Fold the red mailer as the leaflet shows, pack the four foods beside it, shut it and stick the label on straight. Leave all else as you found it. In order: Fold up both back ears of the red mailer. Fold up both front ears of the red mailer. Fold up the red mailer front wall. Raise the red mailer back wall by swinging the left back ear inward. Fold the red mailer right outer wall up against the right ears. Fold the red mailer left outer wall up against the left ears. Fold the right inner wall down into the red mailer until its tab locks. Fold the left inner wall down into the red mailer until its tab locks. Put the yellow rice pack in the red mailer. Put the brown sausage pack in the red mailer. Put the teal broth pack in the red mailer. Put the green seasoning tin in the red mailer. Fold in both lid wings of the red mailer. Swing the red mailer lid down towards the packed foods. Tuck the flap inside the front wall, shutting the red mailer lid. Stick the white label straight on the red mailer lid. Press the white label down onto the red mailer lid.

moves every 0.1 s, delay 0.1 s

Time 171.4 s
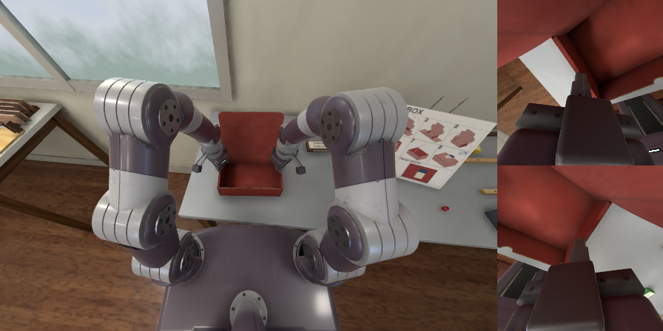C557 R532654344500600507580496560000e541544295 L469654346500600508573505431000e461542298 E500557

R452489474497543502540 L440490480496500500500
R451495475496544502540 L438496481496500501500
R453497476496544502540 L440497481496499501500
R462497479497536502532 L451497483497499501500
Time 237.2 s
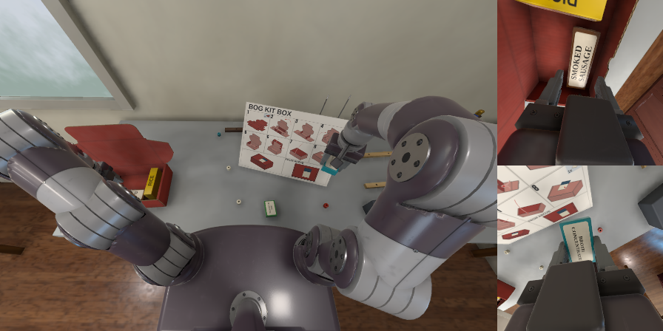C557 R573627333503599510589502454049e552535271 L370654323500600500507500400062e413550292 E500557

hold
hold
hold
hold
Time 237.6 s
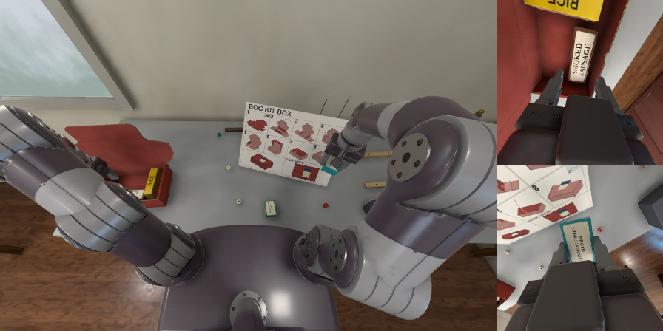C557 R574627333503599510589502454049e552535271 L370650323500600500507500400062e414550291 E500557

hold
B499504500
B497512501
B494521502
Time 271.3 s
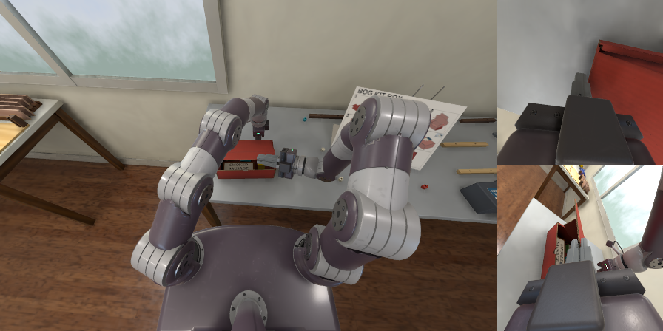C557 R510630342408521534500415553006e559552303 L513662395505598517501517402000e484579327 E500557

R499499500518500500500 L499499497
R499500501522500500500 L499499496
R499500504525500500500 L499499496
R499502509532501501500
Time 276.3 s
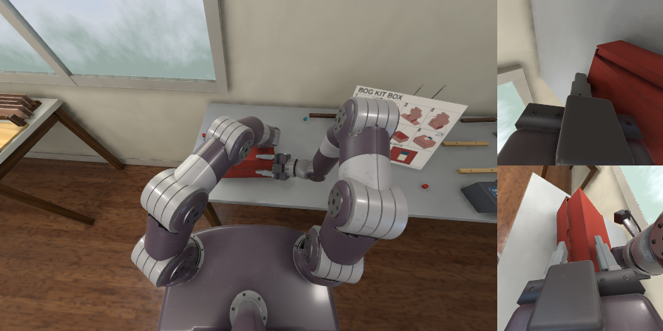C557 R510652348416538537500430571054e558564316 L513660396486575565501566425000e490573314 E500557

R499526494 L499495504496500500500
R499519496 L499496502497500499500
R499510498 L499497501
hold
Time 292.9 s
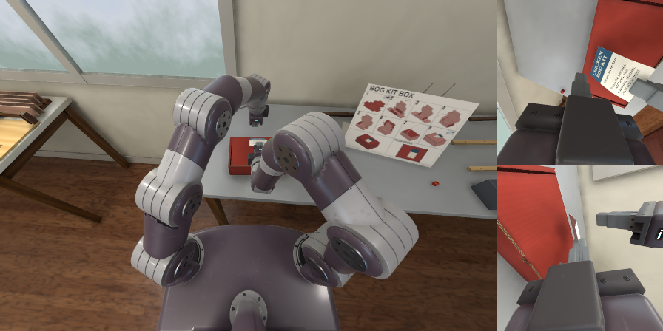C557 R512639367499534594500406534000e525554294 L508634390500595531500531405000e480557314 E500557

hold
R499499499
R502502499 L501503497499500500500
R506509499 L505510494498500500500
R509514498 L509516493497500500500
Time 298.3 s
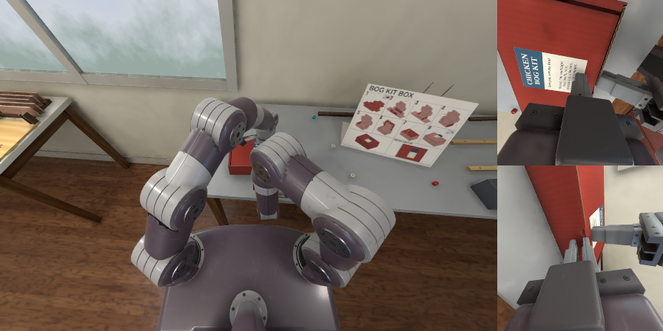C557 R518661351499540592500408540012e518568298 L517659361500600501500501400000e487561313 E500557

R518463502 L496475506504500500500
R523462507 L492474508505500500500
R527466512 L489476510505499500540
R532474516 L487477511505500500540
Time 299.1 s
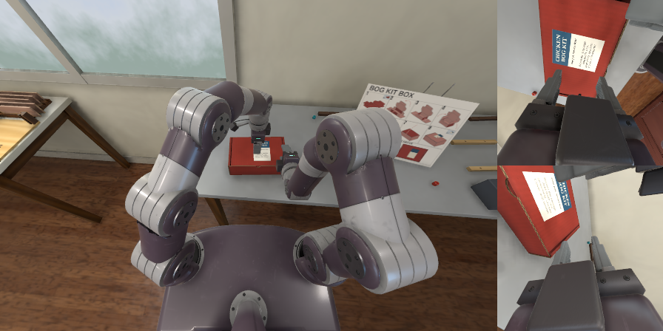C557 R542640361499541591500409541057e546548294 L508640370500599514500514401080e478551307 E500557

R540488515 L487477509505500500500e491490494
R533490512 L488482507504500500500e493493495
R523492509 L491487505503500500500e495496497
R512496505 L495493503e498498498
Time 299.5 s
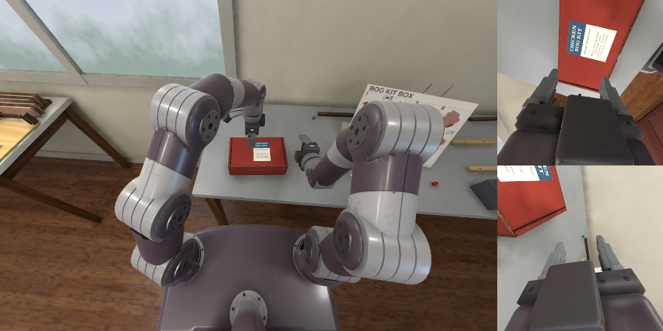C557 R557636367499541591500409541060e555547293 L503632373500598520500520402080e475548304 E500557

L498497501e500500500
Le501501500
hold
hold
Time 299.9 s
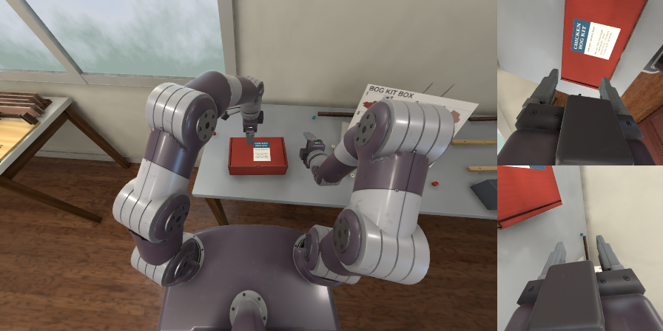C557 R559635368499541591500409541060e555546293 L503631374500598521500521402080e475548304 E500557

hold
hold
R498499499
hold
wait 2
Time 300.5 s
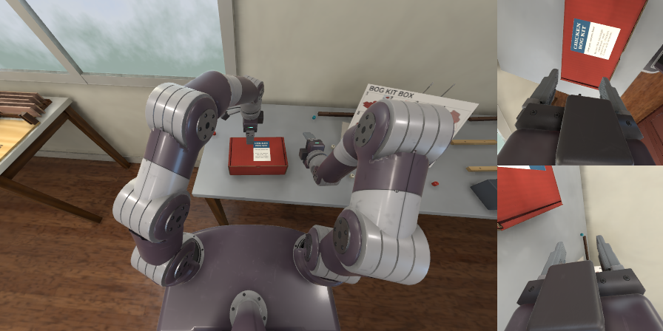C557 R559635368499541591500409541060e555546293 L503631374500598521500521402080e475548304 E500557

hold
hold
hold
hold
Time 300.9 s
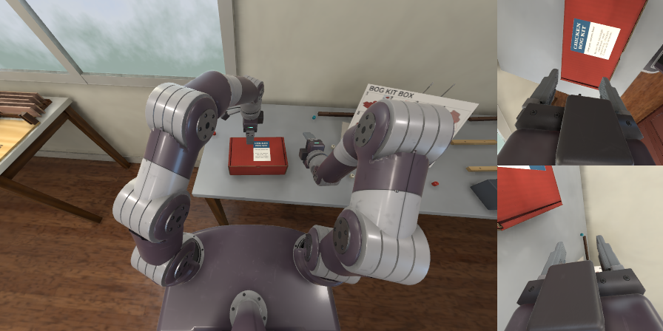C557 R559635368499541591500409541060e555546293 L503631374500598521500521402080e475548304 E500557

hold
hold
hold
hold
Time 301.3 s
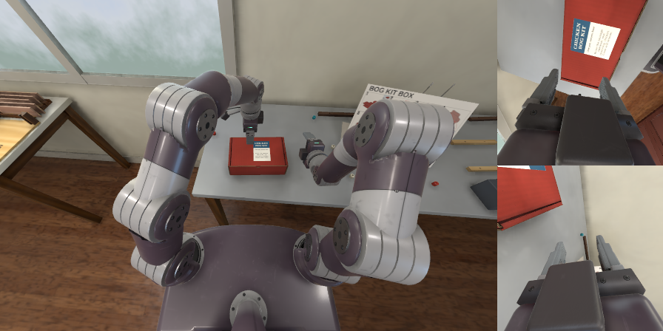C557 R559635368499541591500409541060e555546293 L503631374500598521500521402080e475548304 E500557

done
